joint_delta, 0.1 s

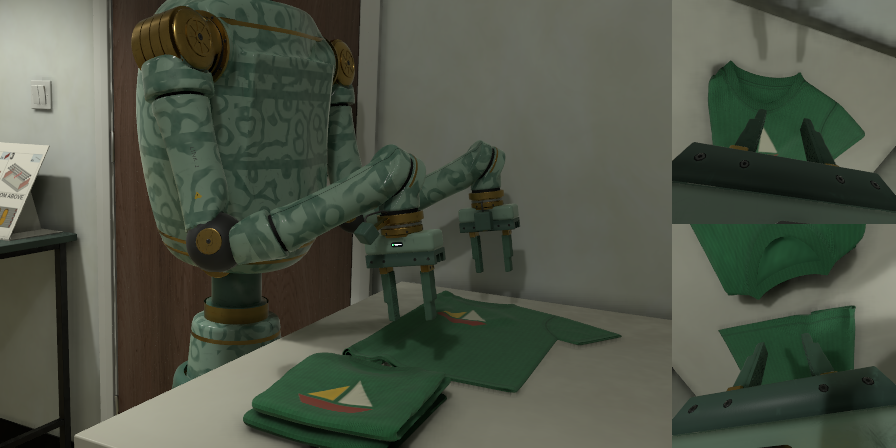R joints 19 6 -24 108 134 140 62, 429 -142 871, 18 0 -98, -98 0 -18, 49. L joints 15 -1 8 110 55 -143 137, 429 283 869, 17 0 -99, 99 1 17, 49. Torso joints 380. Base. Camera 839 -1151 1165, -47 87 -15, 88 48 3

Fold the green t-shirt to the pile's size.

R533489510443514497490500 L533506496448491509497500 B500500500
